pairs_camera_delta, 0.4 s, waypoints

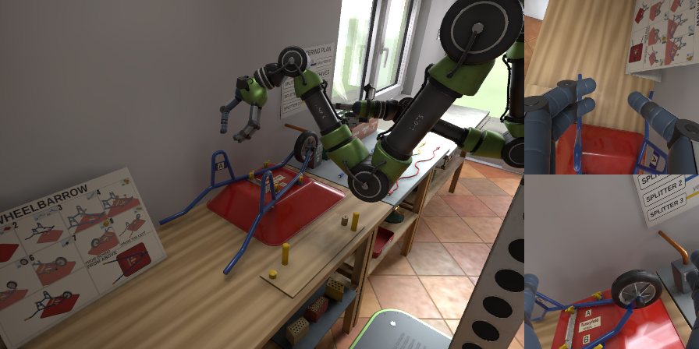R 264 -237 1213, -72 -14 68, 69 -1 72, 126, tips 0 -85 139, 12 84 140, -12 84 141. L -78 -111 881, -46 89 6, -79 -44 42, 33, tips 0 26 145, 12 -24 147, -12 -24 147. Base. Camera 730, 1 -88 -48

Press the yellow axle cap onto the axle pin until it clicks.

R: position x=-2 y=+95 z=+52 rotation rx=-0.1 ry=+0.0 rz=+0.1 index index_x=+0 index_y=+0 index_z=+0 middle middle_x=+0 middle_y=+0 middle_z=+0 | L: position x=-1 y=+95 z=+52 grip=-1 thumb thumb_x=+0 thumb_y=+0 thumb_z=+0 index index_x=+0 index_y=+0 index_z=+0 middle middle_x=+0 middle_y=+0 middle_z=+0 | base forward=+0 left=+0 turn_left=+0.0
